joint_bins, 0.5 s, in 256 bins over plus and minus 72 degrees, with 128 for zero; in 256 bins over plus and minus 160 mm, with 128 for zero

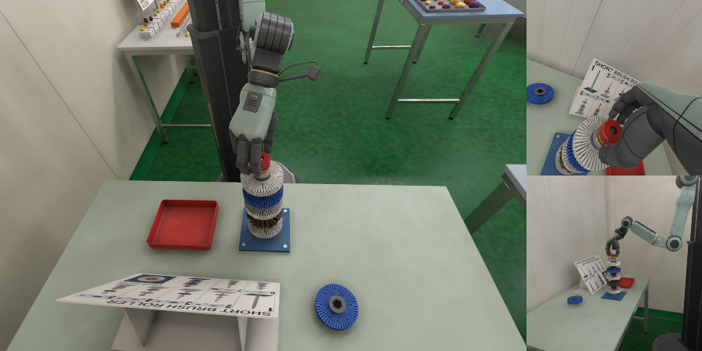R joints 26 4 119 -20 -91 29, 490 -261 334, 0 1 -100, 48 -88 0, 56, tips 20 18 148, 31 94 150, 8 93 150, -13 48 80. Torso joints 822. Base. Camera 867 -500 783, -55 36 -75, 58 81 -4

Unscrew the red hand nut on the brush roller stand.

115 145 105 95 91 198 88 128 136 128 128 120 128 128 124 128 128 128 128 128 128 128 128
